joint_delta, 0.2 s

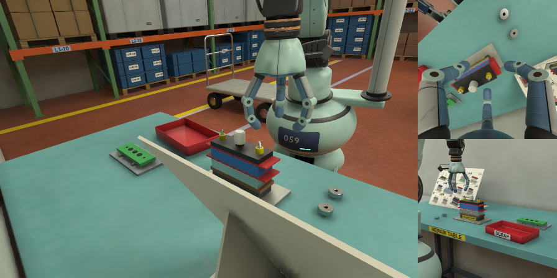R joints -7 12 101 -1 57 -7, 445 58 175, 0 0 -100, 97 25 0, 70, tips 0 -44 146, 37 22 146, -37 21 147. Torso joints 227. Base. Camera 898 211 357, -74 -52 -42, -55 83 -7

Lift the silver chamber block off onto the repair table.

R561523463505516619517t500492500i508504500m492504500 B500500500
